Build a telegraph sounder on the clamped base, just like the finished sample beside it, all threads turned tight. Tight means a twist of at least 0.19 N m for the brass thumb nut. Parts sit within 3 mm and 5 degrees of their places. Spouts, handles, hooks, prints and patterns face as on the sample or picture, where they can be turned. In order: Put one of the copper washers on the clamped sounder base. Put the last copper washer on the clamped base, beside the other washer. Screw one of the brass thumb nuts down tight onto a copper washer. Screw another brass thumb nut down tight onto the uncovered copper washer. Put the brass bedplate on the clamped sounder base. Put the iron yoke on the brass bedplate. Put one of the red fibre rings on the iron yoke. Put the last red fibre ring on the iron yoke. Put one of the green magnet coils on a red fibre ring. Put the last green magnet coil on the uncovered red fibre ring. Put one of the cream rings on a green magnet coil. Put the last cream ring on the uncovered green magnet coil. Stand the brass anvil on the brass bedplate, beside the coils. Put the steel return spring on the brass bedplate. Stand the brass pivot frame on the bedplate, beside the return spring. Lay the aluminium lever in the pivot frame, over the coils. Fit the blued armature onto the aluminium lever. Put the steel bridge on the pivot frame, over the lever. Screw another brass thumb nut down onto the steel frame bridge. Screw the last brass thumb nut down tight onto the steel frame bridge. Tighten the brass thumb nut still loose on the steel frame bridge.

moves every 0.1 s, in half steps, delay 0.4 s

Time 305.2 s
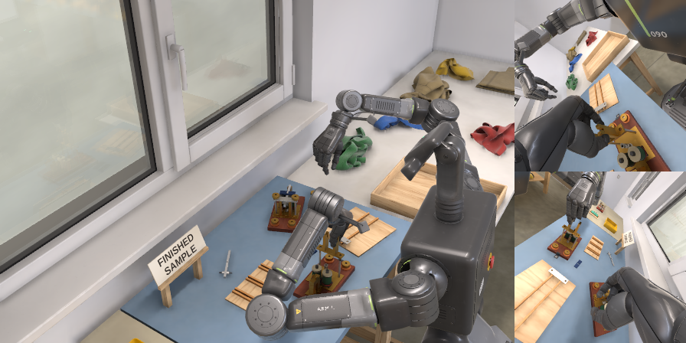C533 R549745628500600499431500428009t515530624i515565626m507543574r490540566l479539559e638714651 L545755551486598510443500418006t516468624i515439625m506455563r490457556l478459551e498746474

hold
hold
hold
hold
hold
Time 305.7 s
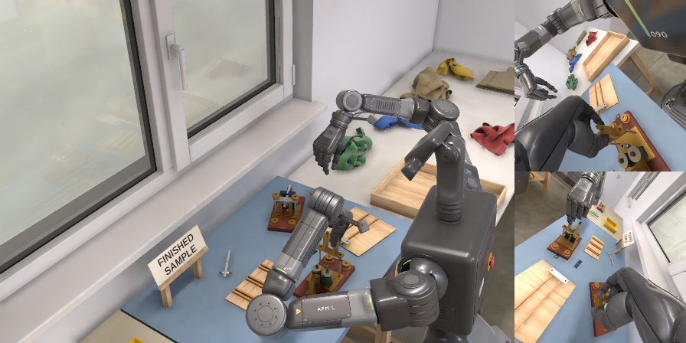C533 R549745628500600499431500428009t515530624i515565626m507543574r490540566l479539559e638714651 L545755552486599510443500418006t516468624i515439625m506455563r490457556l478459551e498746474

L500498500
L500500500
L500502500
L500502500
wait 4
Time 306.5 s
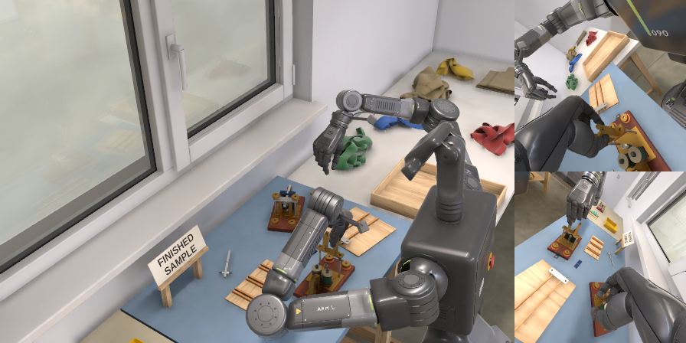C533 R549745628500600499431500428009t515530624i515565626m507543574r490540566l479539559e638714651 L545755552486599510443500418006t516468624i515439625m506455563r490457556l478459551e498747475

L501496497501502502500
hold
hold
hold
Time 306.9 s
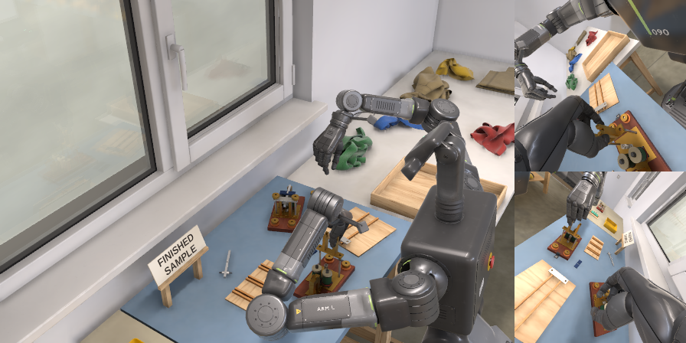C533 R549745628500600499431500428009t515530624i515565626m507543574r490540566l479539559e638714651 L545756552486599510443500418006t516468624i515439625m506455563r490457556l478459551e498747475

hold
hold
hold
L502498496
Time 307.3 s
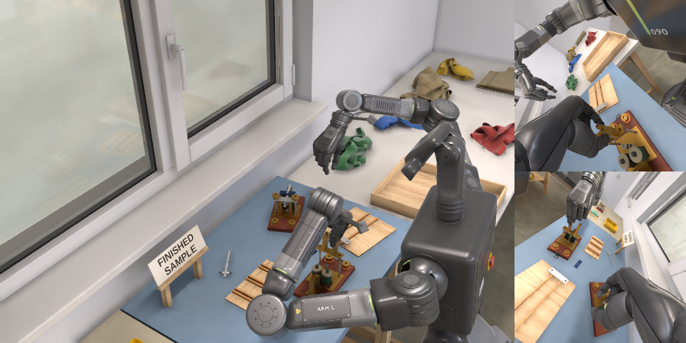C533 R549745628500600499431500428009t515530624i515565626m507543574r490540566l479539559e638714651 L545755552485598510442500419006t516468624i515439625m506455563r490457556l478459551e498747475

L503498498500498500500
hold
L502496496
hold
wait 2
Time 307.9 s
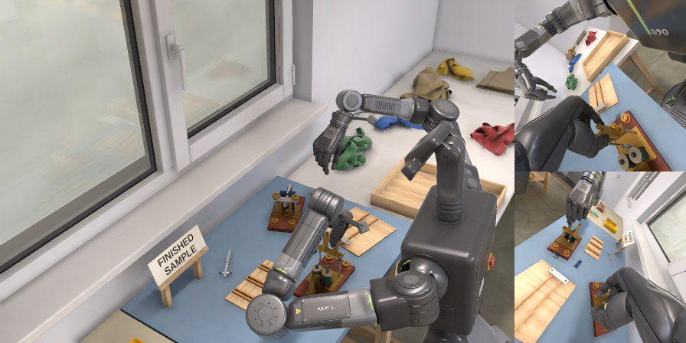C533 R549745628500600499431500428009t515530624i515565626m507543574r490540566l479539559e638714651 L545756552485598510443500418006t516468624i515439625m506455563r490457556l478459551e498747475

hold
hold
hold
hold
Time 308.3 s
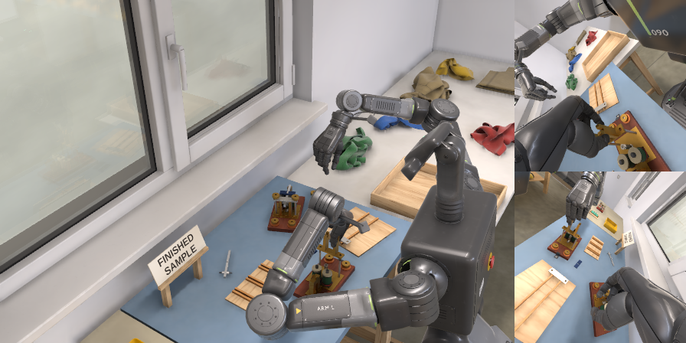C533 R549745628500600499431500428009t515530624i515565626m507543574r490540566l479539559e638714651 L545755552485598510443499418006t516468624i515439625m506455563r490457556l478459551e498747475

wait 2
L499500498
L499504498
L499506498
L501506497
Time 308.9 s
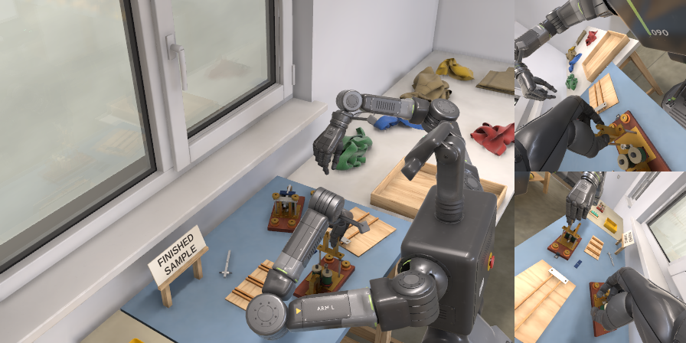C533 R549745628500600499431500428009t515530624i515565626m507543574r490540566l479539559e638714651 L545755552485598510443499418006t516468624i515439625m506455563r490457556l478459551e498747475

L501506497
L502504496
hold
L501498497
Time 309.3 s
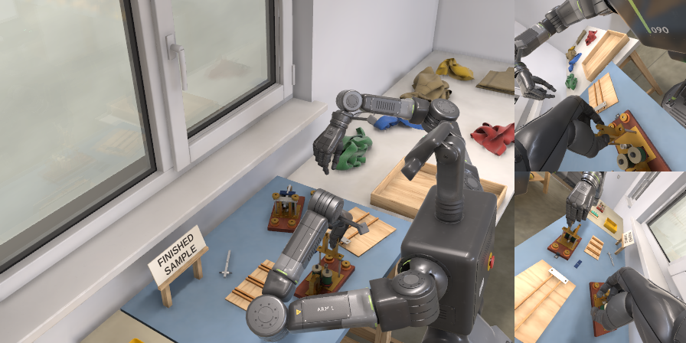C533 R549745628500600499431500428009t515530624i515565626m507543574r490540566l479539559e638714651 L545757552485598510443500418006t516468624i515439625m506455563r490457556l478459551e498748474

hold
hold
hold
hold
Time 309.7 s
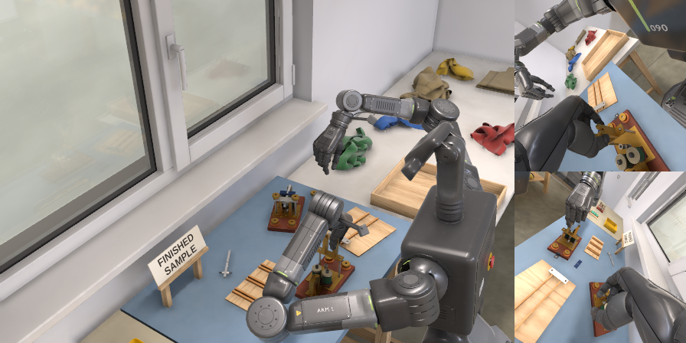C533 R549745628500600499431500428009t515530624i515565626m507543574r490540566l479539559e638714651 L545758552485598510443500418006t516468624i515439625m506455563r490457556l478459551e498748474

hold
L501506497
L501516497
L502530496
L502538496
L501544497
L501542497
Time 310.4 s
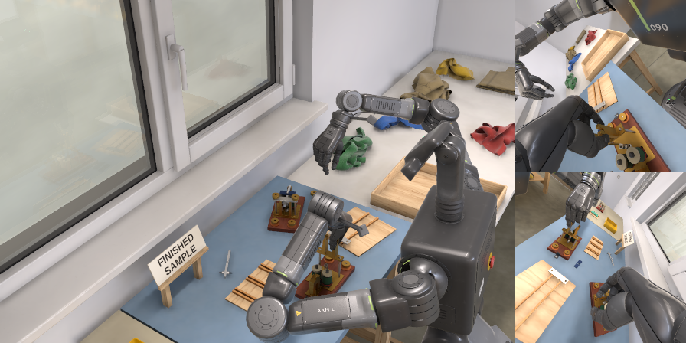C533 R549745628500600499431500428009t515530624i515565626m507543574r490540566l479539559e638714651 L545760552485598510443499418006t516468624i515439625m506455563r490457556l478459551e498750474

L501538497t503471488
L501530497
L501522497
L501514497
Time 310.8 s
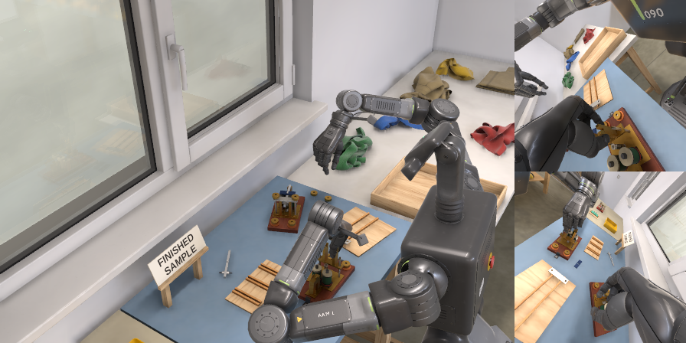C533 R549745628500600499431500428009t515530624i515565626m507543574r490540566l479539559e638714651 L545768552485598510443499418006t516468624i515439625m506455563r490457556l478459551e500756471

L501506497
hold
hold
hold
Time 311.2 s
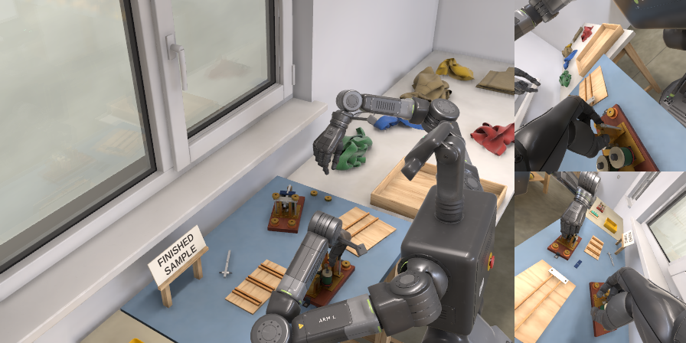C533 R549745628500600499431500428009t515530624i515565626m507543574r490540566l479539559e638714651 L545774552485598510443499418006t515468624i515439625m506455563r490457556l478459551e501759469

Lt501485495i503516494
Lt499500500i500501500
Lt500501500i500499500
Lt500501500i499498500
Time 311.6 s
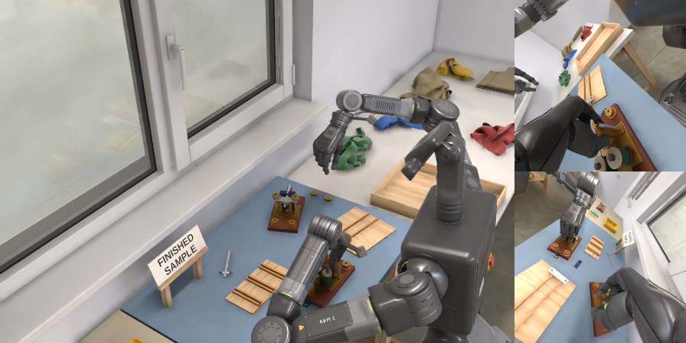C533 R549745628500600499431500428009t515530624i515565626m507543574r490540566l479539559e638714651 L545775552485598510443499418006t515468624i515439625m506455563r490457556l478459551e501759468

Lt501501500i500498500
Lt500502500i500498500
Lt500505500i500495500m500502503r500502504l500500503
Lm500501503r500501503l500501503
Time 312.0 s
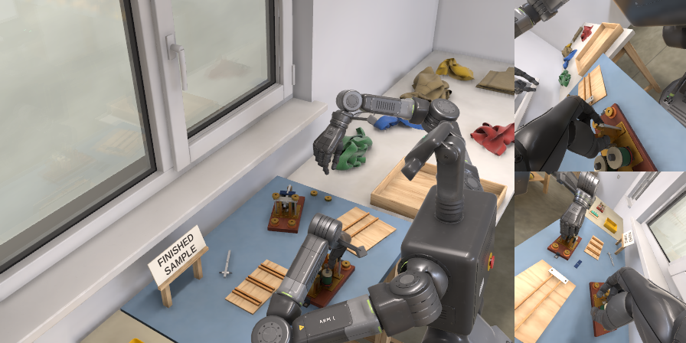C533 R549745628500600499431500428009t515530624i515565626m507543574r490540566l479539559e638714651 L545775552485598510443500418010t515471624i515437626m506455563r490457556l478459551e501759468

Lm500501507r500502506l501502506
Lm500500505r500500504l500501504
Lr500500504l500500503
Lm500500502r500500502l500500502
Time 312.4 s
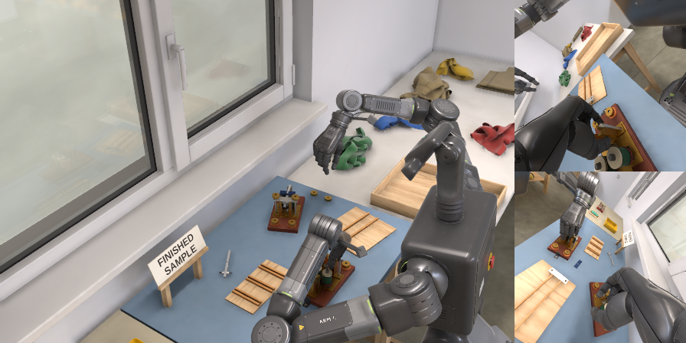C533 R549745628500600499431500428009t515530624i515565626m507543574r490540566l479539559e638714651 L545775552485598510443500418016t515475624i515433626m506456565r490458559l478459553e501759468

Lm500500502r500500502
Lm500500502l500500501
Lm500500502r500501501l501500501
Rt500498501i499502501 Lm500500502r500501501
Rt500490502i499512502 Lm500500502r500501501
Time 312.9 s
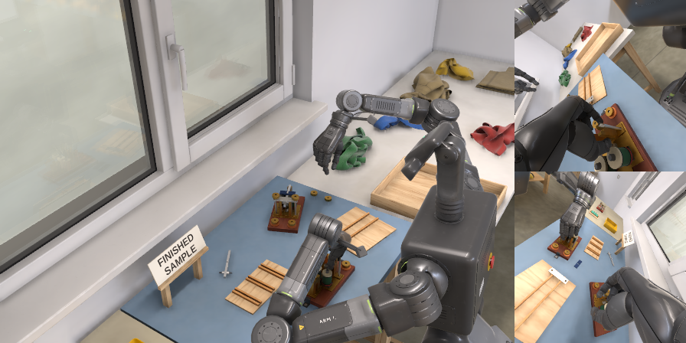C533 R549745628500600499431500428009t515530624i515565626m507543574r490540566l479539559e638714651 L545775552485598510443499418017t515476624i515431626m506457572r490459565l478460558e501759468

Rt500476502i499526501
Rt501466500i500534498
Rt501472498i501527496
Rt500482496
hold
Rt500496499
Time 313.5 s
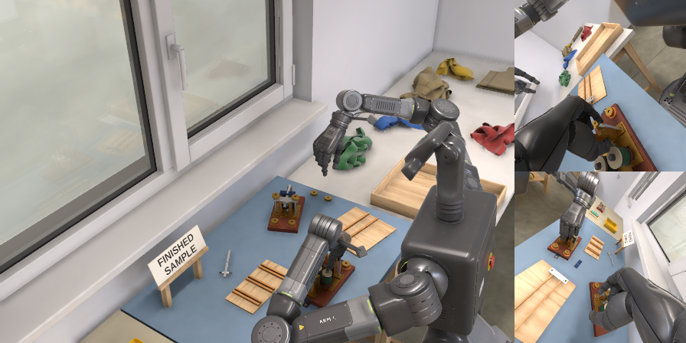C533 R549745628500600499431500428037t514513626i514585628m507544574r490540566l479539559e638714651 L545775552485598510443499418017t515476624i515431626m507457574r490460566l479461559e501759468

hold
hold
R495498491501504502500t500507502i500498501 L502490499
R486498485501506502500t500513502i500492501 L501480497
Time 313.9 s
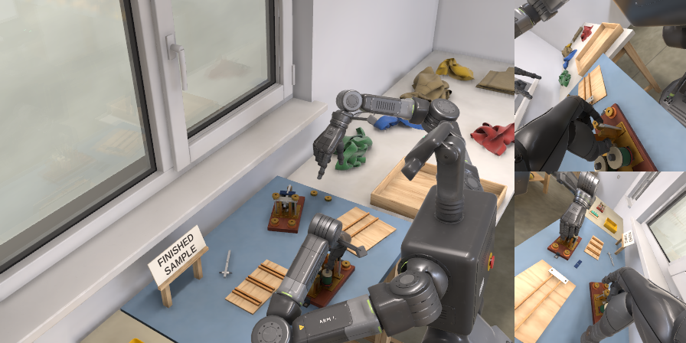C533 R549745628500600499431500428069t515489623i515602625m507544574r490540566l479539559e638714651 L545775552485598510443499418017t515476624i515431626m507457574r490460566l479460559e501759468

R472498477500508500500t500515500i500488500 L498464497
R459498466500512500500t500510497i500489496 L491452489
R444498457502518499500t500508493i500490490e456474493 L469450472499496498500
R433498447502520499500t500510486i500489483e446466490 L445456451498492497500e498470434
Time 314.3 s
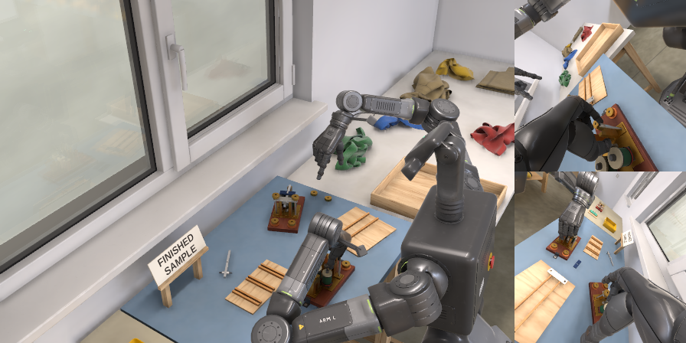C533 R547745627499600500429499430057t515498625i515596626m507544574r490540566l479539559e637714651 L545772552485598510443499418017t515476624i515431626m507457574r490460566l479460559e501758469

R425496440500522500500t501510485i501490486e438466486 L429466435499490494500e509476409
R421496438501524502500t501510489i501490493e433466482 L420472429497490495500
R421498438501526502500t501512495i501490499e430466476 L420478429497488495500
R419498439501526502500t501510499i502488500e423464469 L419476430497488495500
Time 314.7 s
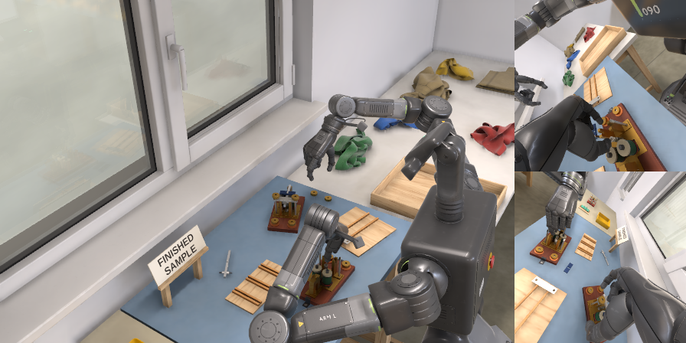C533 R536746619501600500422500438037t516510617i515581615m507544574r490540566l479539559e628709649 L539764547486599509445500417017t515476624i515431626m507457574r490460566l479460559e500752463

R420498440501526502500t501510500i501495500e423466464 L420476429497488495500
R420498440501524502500i501495500e422468458 L419476430498488497500
R422498439499524503500i500498500e424464450 L420476431496490498500
R422500439498526501500t499495499i500498499 L421476430495490496500
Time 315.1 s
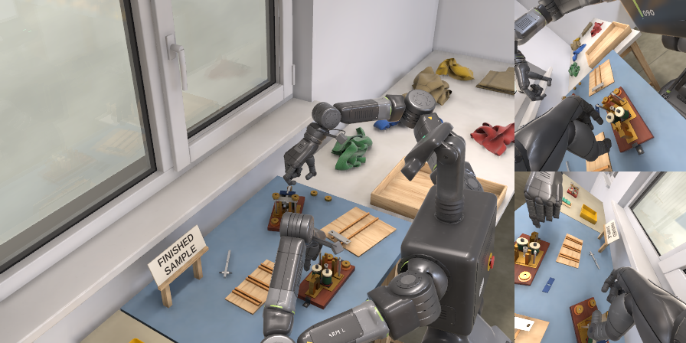C533 R517745605501600500411501455015t517525607i518566608m507544574r490540566l479539559e613702644 L520758531490599506453501412017t515476624i515431626m507457574r490460566l479460559e504749444

R420498440501526502500t500498498i501495498m500500498r500501498l500500498 L421476430497488495500
R420498440501526502500t500502500i500499500m499500500r500501500l501500500 L419476430497488495500
R423498441501524502500t500501500i500499500e422482423 L420476431497488495500
R421498442501524502500t500500501i499502501m500500501r500500501l500500501e426488418 L421474433498488497500
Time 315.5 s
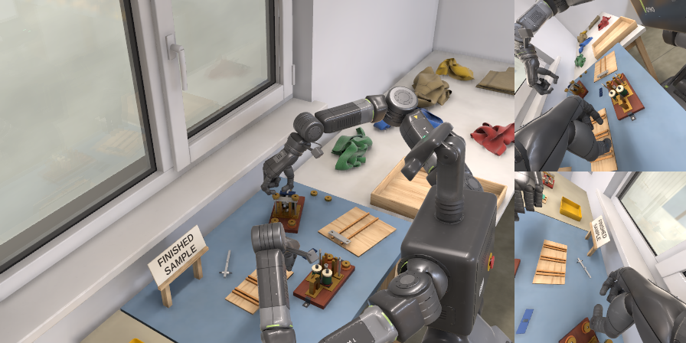C533 R502746594500600500405500469010t517529607i518563608m507544574r490540566l479539559e597695634 L505754518493600504459500409017t515476624i515431626m507457574r490460566l479460559e510745431

R424500443501524502500t500502500e428496415 L423476434498488497500
R425502444499524503500e433506414 L426476434498490497500
R432512448498522501500e436516415 L437480444498490497500
R440522454500520500500e440534426 L451482457498492497500
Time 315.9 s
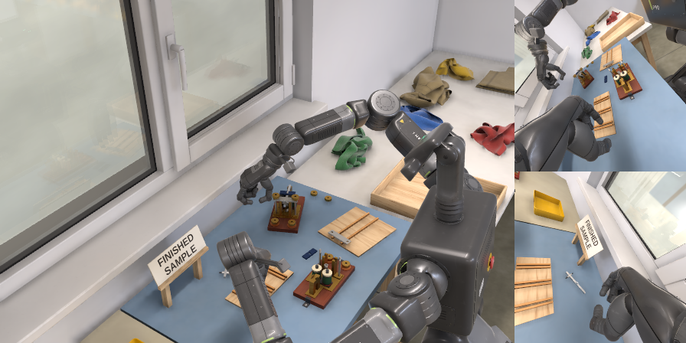C533 R483746579500600500401500489009t517529606i518562608m506543574r490541566l479539559e580691618 L486749501497600502468501405017t515476624i515431626m507457574r490460566l479460559e513742426

R457538467501516502500e453548456 L467488471
R474554480501510502500e466560485 L481492483497498499500
R489560493e476558503 L494494494498498501500
R499568498e482560513 Le500502500
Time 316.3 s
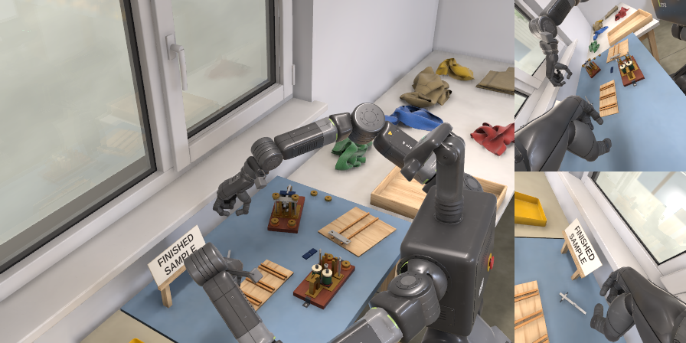C533 R470748569501600500400501503007t517531606i518563608m506544574r490541566l479539559e567695601 L474746490500600502474502403017t515476624i515431626m507457574r490460566l479460559e512740426

R503568501e487560517
R503568501e487568517
R503568501e490568515
R503570501e494560510
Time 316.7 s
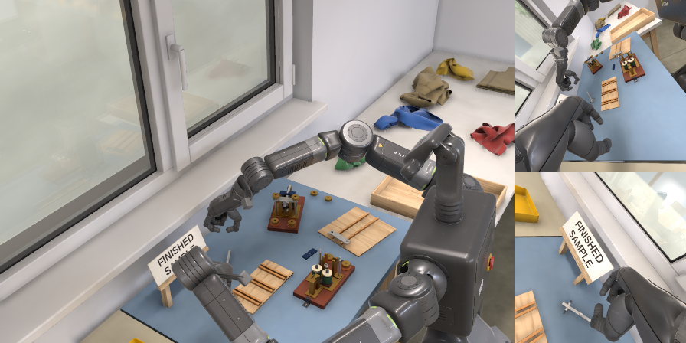C533 R466761567501600500400501507007t517531606i518563608m506544574r490541566l479539559e561707601 L471745488500600501475501403017t515476624i515431626m507457574r490460566l479460559e511740427

R503560501
R504554500
R504540500
R503524501
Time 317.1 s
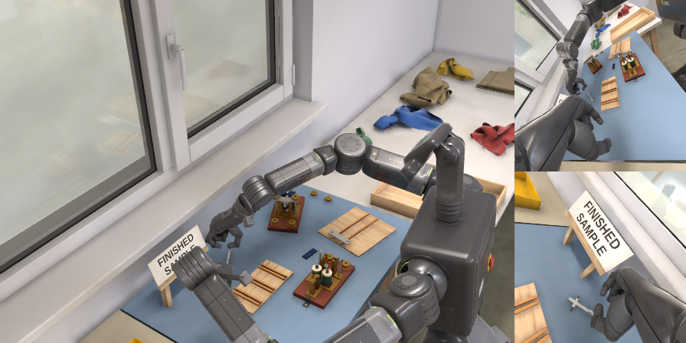C533 R466778567500600500400500507007t517531606i518563608m506544574r490541566l479539559e559720604 L471745488500600501475501403017t515476624i515431626m507457574r490460566l479460559e511740427

R503508501
hold
hold
hold
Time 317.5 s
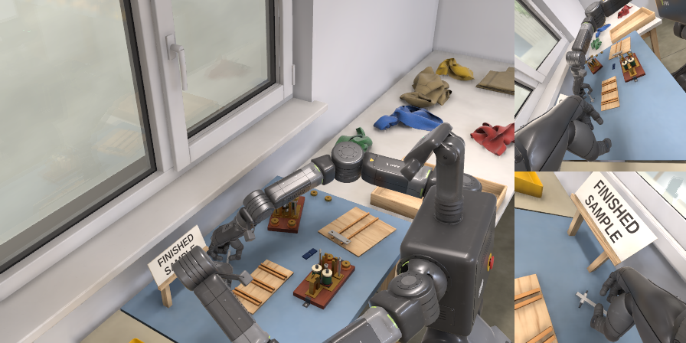C533 R466785567500600500400500507007t517531606i518563608m506544574r490541566l479539559e559725604 L471745488500600501475501403017t515476624i515431626m507457574r490460566l479460559e511740427

hold
hold
hold
R503498501 L503496501
hold
R505498504 L505496504
L505496504
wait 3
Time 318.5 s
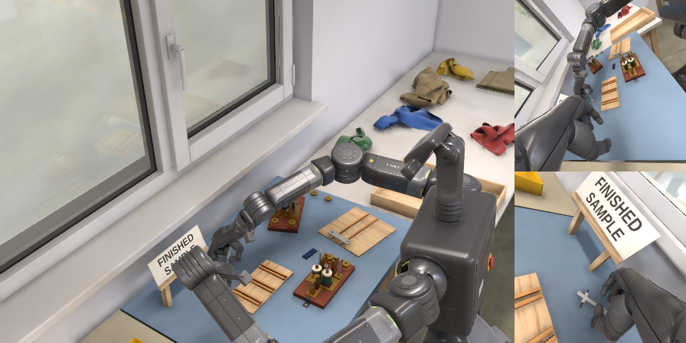C533 R466786567500600500400500507007t517531606i518563608m506544574r490541566l479539559e559725605 L471745488500600501475501403017t515476624i515431626m507457574r490460566l479460559e511740427

R501506502498502501500
R502516503
R502528503
R504530502
R503528501
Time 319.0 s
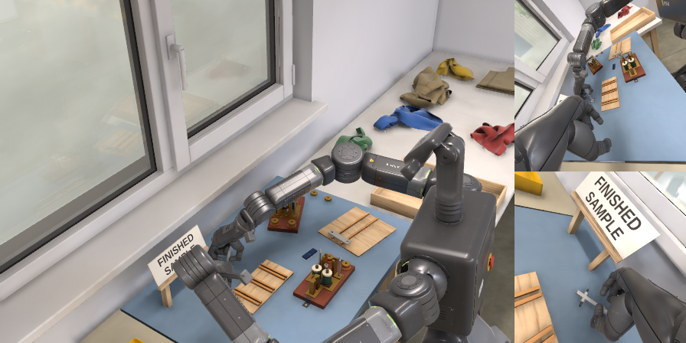C533 R466786567500600500400500507007t517531606i518563608m506544574r490541566l479539559e559725605 L471745488500600501475501403017t515476624i515431626m507457574r490460566l479460559e511740427

R503518501
R503508501
hold
R504500500500502500500
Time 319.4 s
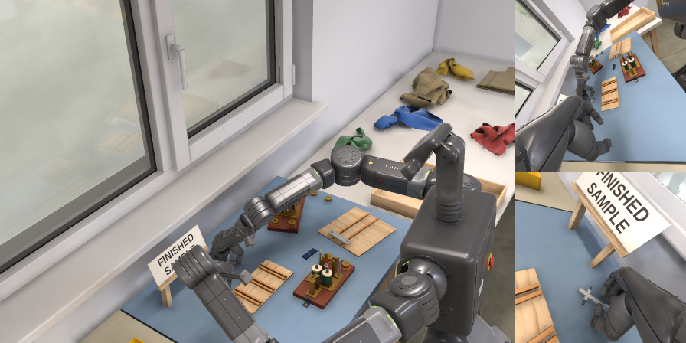C533 R466792567500600500400500508007t517531606i518563608m506544574r490541566l479539559e558729605 L471745488500600501475501403017t515476624i515431626m507457574r490460566l479460559e511740427

Rt500505500i500495500
hold
hold
Ri500496500
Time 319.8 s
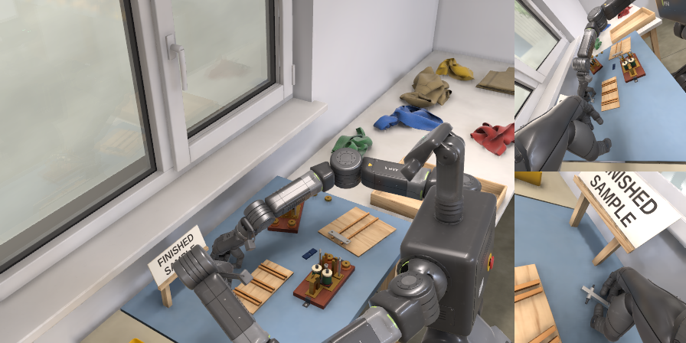C533 R466794567500600500400500508007t517531606i518563607m506544574r490541566l479539559e558730605 L471745488500600501475501403017t515476624i515431626m507457574r490460566l479460559e511740427

Rt500501500i500496501
Rt500501500i500496501
Rt500498500i500499500
Rt501501498i501498498m500500499r500500499l500500499
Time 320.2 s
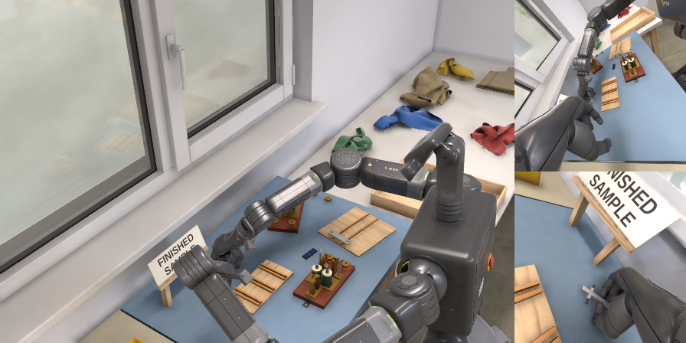C533 R466794567500600500400500509000t517536606i518558607m506543574r490541566l479539559e558730605 L471745488500600501475501403017t515476624i515431626m507457574r490460566l479460559e511740427

Rt501503498m500500497r500500497l501500497
Rt500504498i500497499
Rt500503499m500500497r500500497l501501497
Rm500500497r500500497
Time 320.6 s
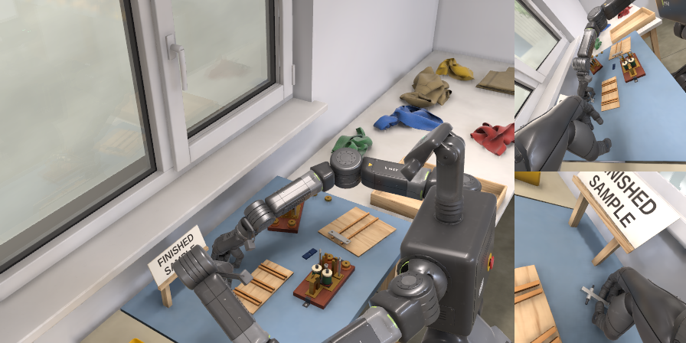C533 R466794567500600500400500509000t517535606i519556608m506543574r490541566l478539559e558730605 L471745488500600501475501403017t515476624i515431626m507457574r490460566l479460559e511740427

Rm500500497l500500498
Rm500500497r500500497l500500498
Rm500500497l500500498
R503496501
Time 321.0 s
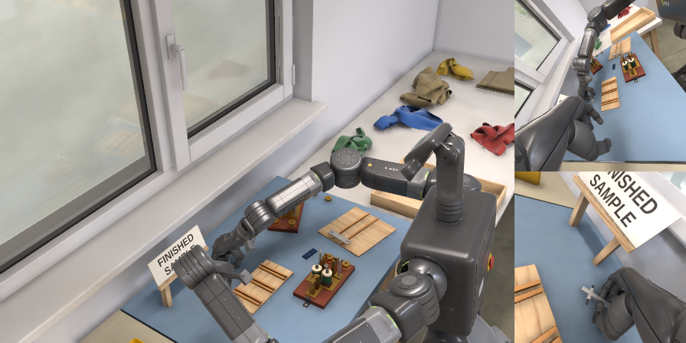C533 R466794567500600500400500509000t518536605i519555607m507544570r490540562l479540556e558730605 L471745488500600501475501403017t515476624i515431626m507457574r490460566l479460559e511740427

R503492501m500501498r500501498l500501499
R503482501e501486497
R503470501
R503452501
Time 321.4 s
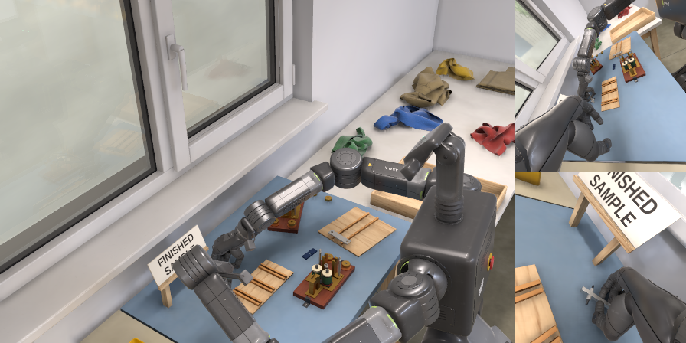C533 R466794567500600500400500509000t518536606i519555607m507544566r490540559l479540553e558730605 L471745488500600501475501403017t515476624i515431626m507457574r490460566l479460559e511740427

R503434501
R504414502500498500500
R505400501500496500500e506452499
R515404498500488500500e511454507
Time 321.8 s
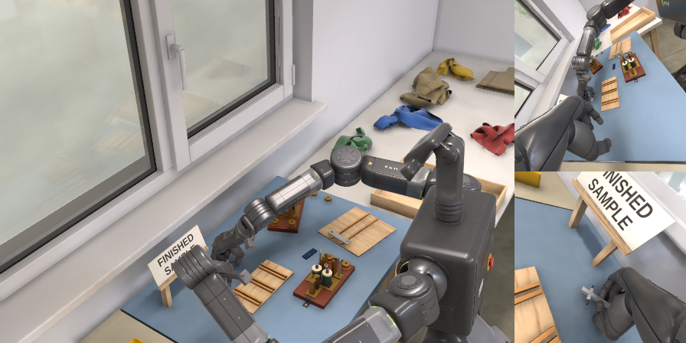C533 R466790567500600500400500509000t518536606i519555607m507545565r490541558l478541553e559726605 L471745488500600501475501403017t515476624i515431626m507457574r490460566l479460559e511740427

R528428493498474501500e519468524
R537456492498464501500
R540476493500462500500
R540488493500460500500
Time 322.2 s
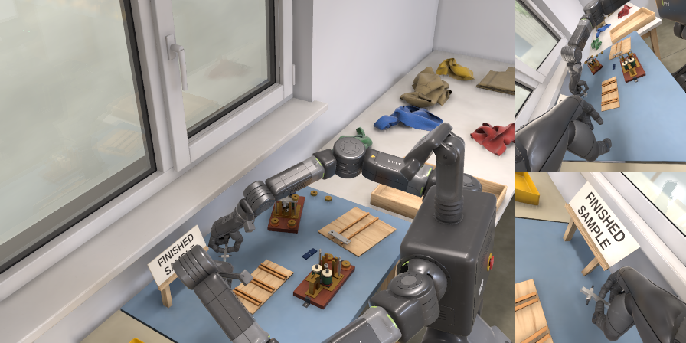C533 R467770567500600500400500505000t518536606i519555607m507545565r490541558l478541553e561717606 L471745488500600501475501403017t515476624i515431626m507457574r490460566l479460559e511740427

R541496490500460500500
R541496490498462501500i501497498r500501499
R541496490498462501500
R540498493500462500500
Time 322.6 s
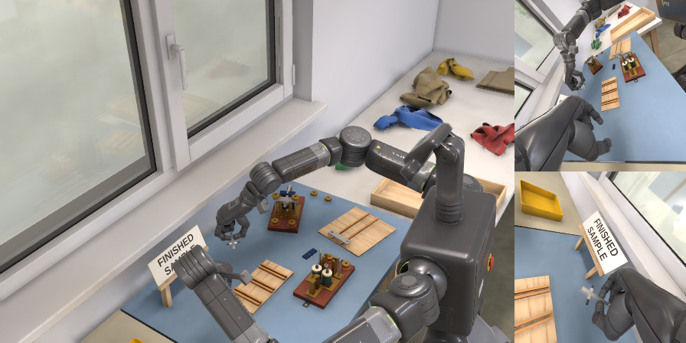C533 R474764566499600500402499482000t518536606i519555607m507545565r490541558l478541553e565716614 L471745489500600501475501403017t515476624i515431626m507457574r490460566l479460559e511740427

R540498493500460500500
R540498493499460498500e508514514
R539496491499462498500
R539496491500462500500
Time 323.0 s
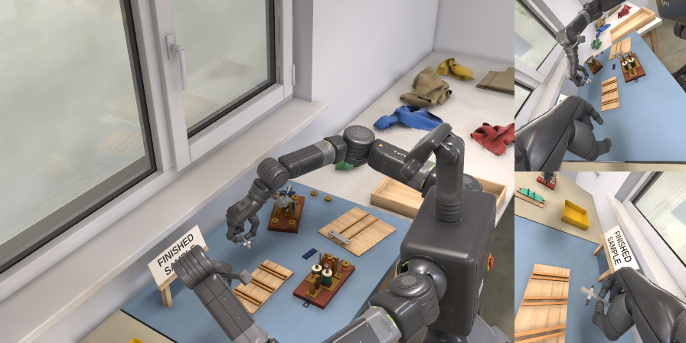C533 R481763563499600499411498455000t518536606i519555607m507545565r490542557l478541553e569720620 L471745488500600501475501403017t515476624i515431626m507457574r490460566l479460559e511740427

R539498491498462501500
R540498493498460501500
R540498493500462500500
R540496493500462500500
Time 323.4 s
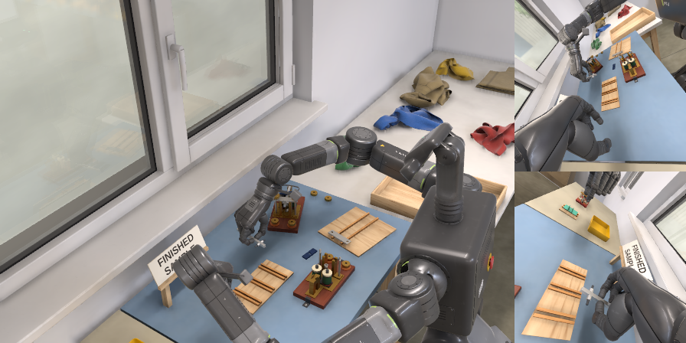C533 R489763562499600499427499432000t518536606i519555607m507545565r490542557l478541553e571723623 L471745488500600501475501403017t515476624i515431626m507457574r490460566l479460559e511740427

R541496490499460498500
R539496491499460498500
R539498491500462500500e499506498
R539498491500462500500
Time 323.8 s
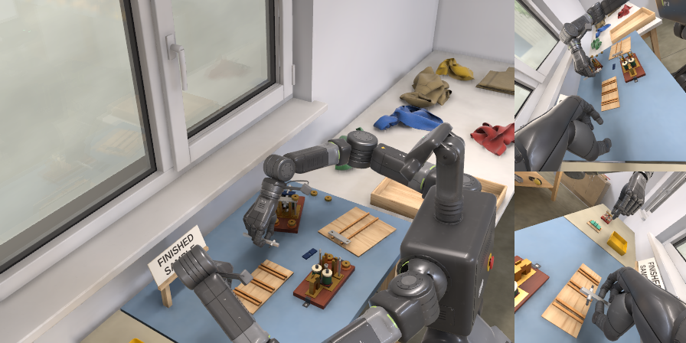C533 R498763559499600498452498412000t518536606i519555607m507545565r490542557l478541553e572727625 L471745488500600501475501403017t515476624i515431626m507457574r490460566l479460559e511740427

R540496493500462500500
R539496491499462498500
R539496491499462498500
R541498490499462498500
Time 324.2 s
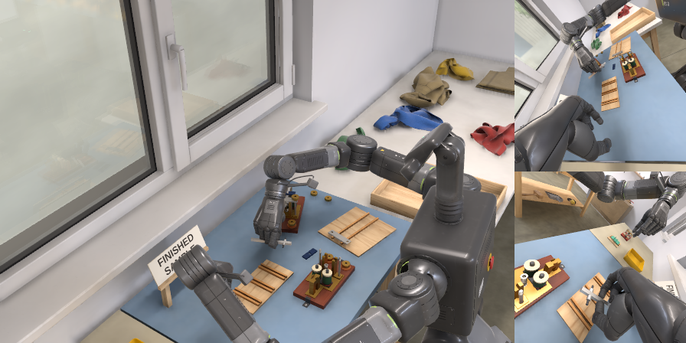C533 R505763558500600498475498403000t518536606i519555607m507545565r490542557l478541553e571729625 L471745488500600501475501403017t515476624i515431626m507457574r490460566l479460559e511740427

R542498492500460500500
R539496491500460500500e491500489
R539496491500462500500e491498489
R539496491499462498500e494502490
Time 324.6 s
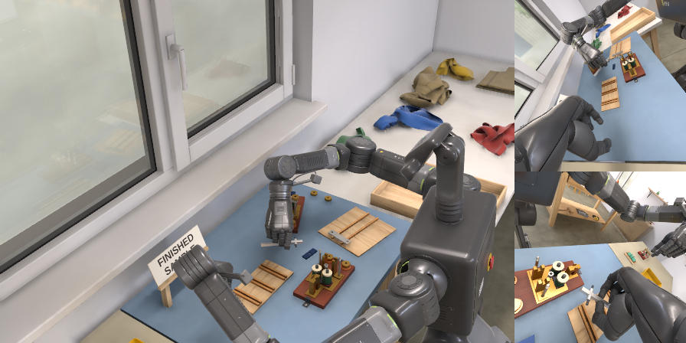C533 R512763556501600498503498400000t518536606i519555607m507545565r490542557l478541553e570731623 L471745488500600501475501403017t515476624i515431626m507457574r490460566l479460559e511740427

R539496491499462498500
R539498491499462498500
R539498491500462500500
R540498493500462500500
